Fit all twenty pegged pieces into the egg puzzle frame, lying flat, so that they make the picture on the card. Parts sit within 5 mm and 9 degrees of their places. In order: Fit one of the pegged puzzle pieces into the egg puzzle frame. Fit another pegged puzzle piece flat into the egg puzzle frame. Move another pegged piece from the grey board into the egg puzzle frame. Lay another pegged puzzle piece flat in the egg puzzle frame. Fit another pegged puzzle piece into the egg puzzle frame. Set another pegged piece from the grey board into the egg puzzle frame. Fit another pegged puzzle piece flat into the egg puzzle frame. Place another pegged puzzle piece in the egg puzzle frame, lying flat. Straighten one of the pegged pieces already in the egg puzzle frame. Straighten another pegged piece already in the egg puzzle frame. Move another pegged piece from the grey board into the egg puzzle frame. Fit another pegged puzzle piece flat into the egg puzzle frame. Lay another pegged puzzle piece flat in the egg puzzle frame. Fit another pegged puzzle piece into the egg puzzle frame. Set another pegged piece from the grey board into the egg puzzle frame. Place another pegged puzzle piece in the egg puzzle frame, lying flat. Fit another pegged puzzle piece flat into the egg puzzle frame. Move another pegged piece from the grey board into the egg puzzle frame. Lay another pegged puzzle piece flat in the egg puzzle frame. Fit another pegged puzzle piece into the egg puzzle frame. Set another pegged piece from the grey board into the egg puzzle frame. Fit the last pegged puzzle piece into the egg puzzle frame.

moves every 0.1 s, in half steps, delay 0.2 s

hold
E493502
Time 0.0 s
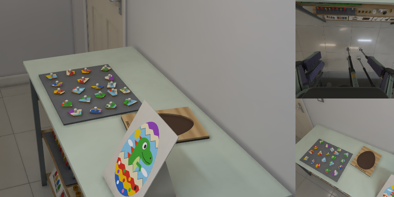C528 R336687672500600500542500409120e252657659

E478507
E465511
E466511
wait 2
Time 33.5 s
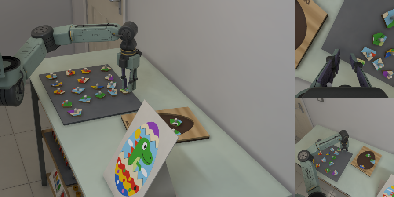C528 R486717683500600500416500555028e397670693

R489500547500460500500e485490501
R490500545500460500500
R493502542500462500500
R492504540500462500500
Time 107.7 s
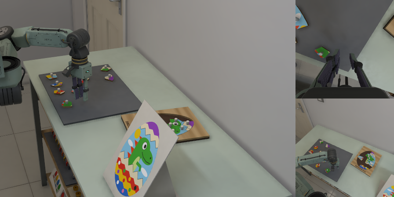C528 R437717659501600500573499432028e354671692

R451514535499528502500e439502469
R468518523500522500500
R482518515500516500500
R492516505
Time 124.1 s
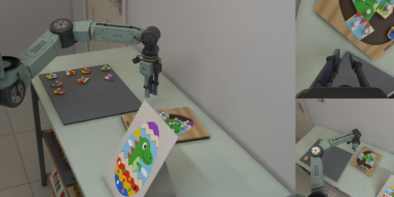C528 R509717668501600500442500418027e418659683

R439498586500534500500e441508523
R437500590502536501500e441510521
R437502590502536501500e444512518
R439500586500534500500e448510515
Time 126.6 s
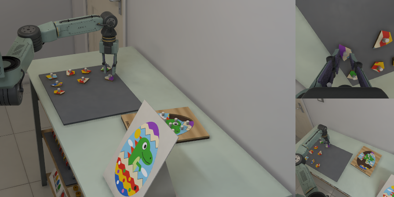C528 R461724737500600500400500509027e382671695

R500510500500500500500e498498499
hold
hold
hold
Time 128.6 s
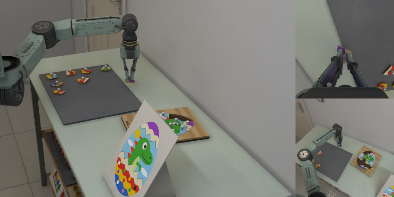C528 R488717706500600500401500488009e400665691

R575498417501486498500e568496471
R576500415501488498500e569498468
R578500414498486499500e576498460
R578500414498486499500
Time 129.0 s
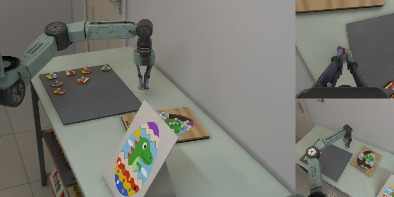C528 R502717691499600500402499479009e414664686

R578500415501486498500
R575500417501488498500
R576500415500488500500e574502436
R576500415500486500500e575500427
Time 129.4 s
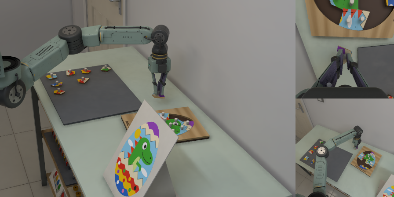C528 R520717671500600500405500469009e431665677

R572500420501486498500e569502427
R565504428501486498500
R555508441501486498500
R542512456501488498500
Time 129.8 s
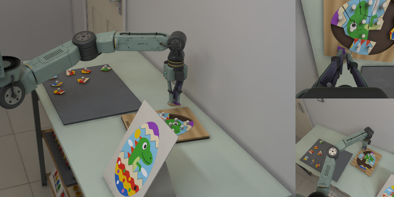C528 R535717654499600500408499460009e446665662

R527514472501490498500
R514516484
R507514492500496500500
R503510499
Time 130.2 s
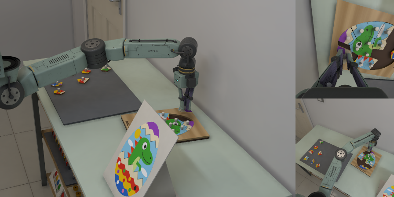C528 R544719644500600500412500452009e455668651

R500506500
hold
hold
hold
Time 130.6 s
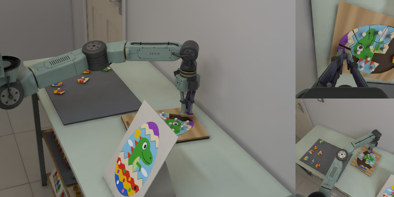C528 R546722643500600500413500450009e456670650

R500516500
R502530501500498500500
R502534501
R500524500
R500516500
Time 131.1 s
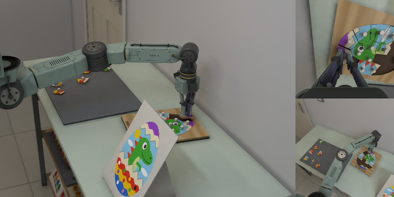C528 R546724643500600500413500450009e456671650

R499510502500500500511e497496501
R500506500e498494499
hold
hold
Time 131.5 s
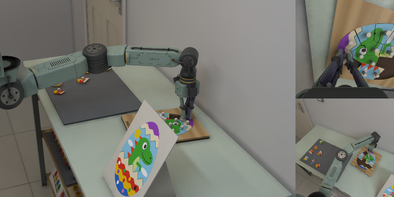C528 R546728643500600500414500449009e456673651

R500500500
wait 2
R500480500
R497462501500500500508
R483450506
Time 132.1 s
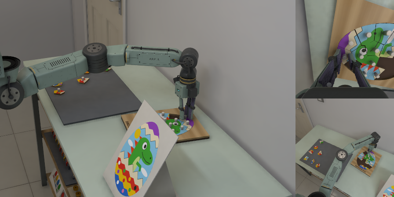C528 R546729643500600500414500449020e456672651

R465456515500502500500
R442466526
R423476530500502500500e433470578
R408486537e418474585
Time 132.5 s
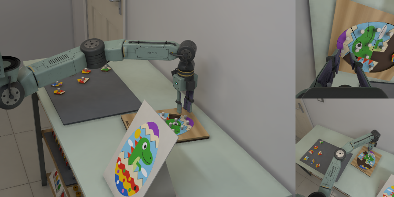C528 R543722644500600500414500450028e453668654

R398492540499502502500e409480582
R395498543e404486576
R393500544499502502500e401486568
R394500540e402490558
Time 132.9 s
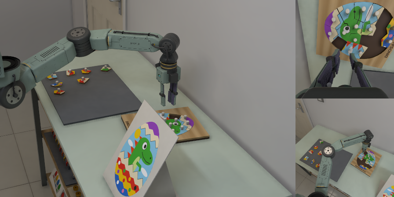C528 R527717650501600501413501451028e436663671

R394502540499502502500e401492551
R393500544499502502500e396494545
R393500544499504502500e395496538
R393500542e393500531
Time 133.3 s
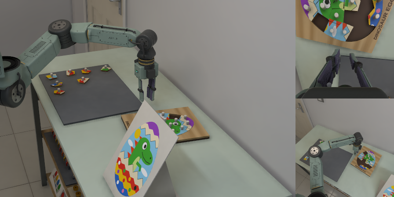C528 R503717660501600501412501452028e415660684

R393502542e391500524
R393502542497502503500e392500516
R393500542e390502509
R395500543499502502500e390506503
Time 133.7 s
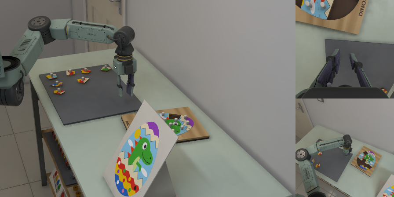C528 R481717669501600501411501454028e393660691

R393500542e386508497
R396500541499502502500e391510490
R395500543499502502500e389512483
R395502543499502502500e394514476
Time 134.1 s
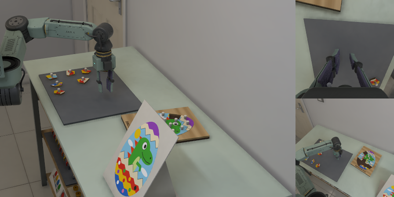C528 R459717677501600500411501455028e369660692

R393500544499502502500e394518470
R396500541499502502500e400518464
R396500541e402518458
R403502539500502500500e414518456
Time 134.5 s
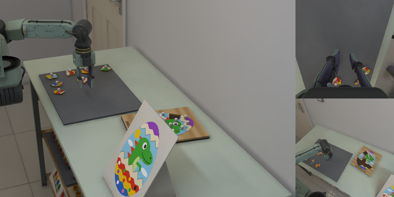C528 R440717685501600500410501456028e346664687

R410506537e425516456
R425510530499502502500
R443514522501502503500
R465516515501502503500
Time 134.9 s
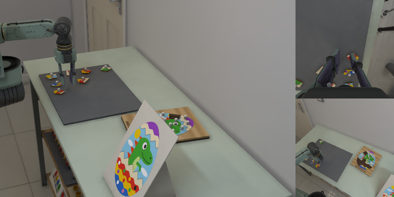C528 R419717693501600500410501457028e327668678

R480518508
R492516504
R497512501
hold
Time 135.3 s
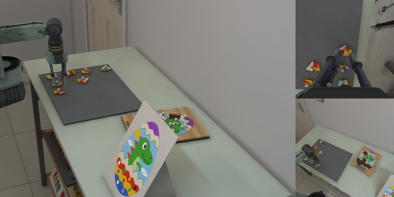C528 R408720698500600500409500458028e321671674

hold
hold
R498514499
R498528499
R498532499
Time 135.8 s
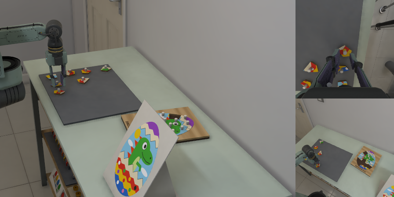C528 R407722698500600500409500458028e321672674

R500524500500500500472
R498516499
R500510500
hold
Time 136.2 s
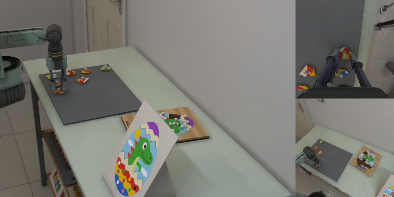C528 R407727698500600500409500458028e320675674

hold
hold
hold
hold
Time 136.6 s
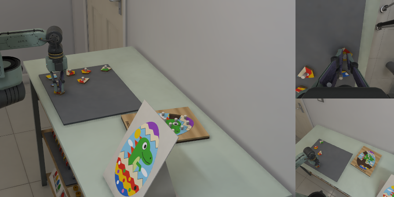C528 R407729698500600500409500458010e320676674

R498482499e501486498
R501462498e499472496
R514452490500494500500
R532458477500486500500
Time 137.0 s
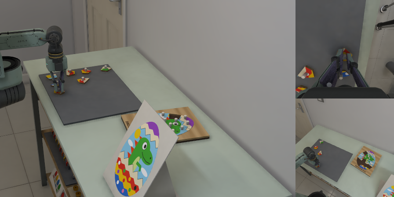C528 R407728698500600500409500458009e320675674

R552466462500482500500
R568478448498482499500e553466530
R579488439498482499500
R586494433500482500500
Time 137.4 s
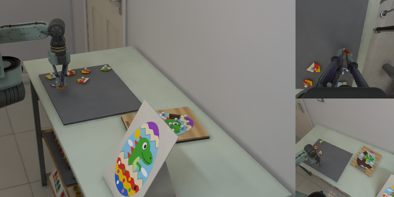C528 R413719693500600500413500451009e325668676

R591498431501480498500e586470538
R594500430501480498500e594466534
R593500432499482497500e598470529
R594500430498482499500e604472525
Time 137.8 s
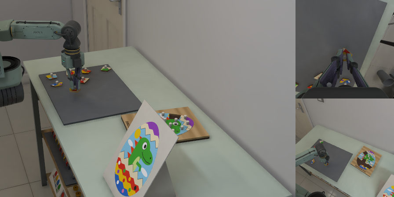C528 R430717680499600501420500440009e341661684

R590500433498480499500e610494525
R590500433499480497500e615510523
R591500431501482498500
R591500431501482498500
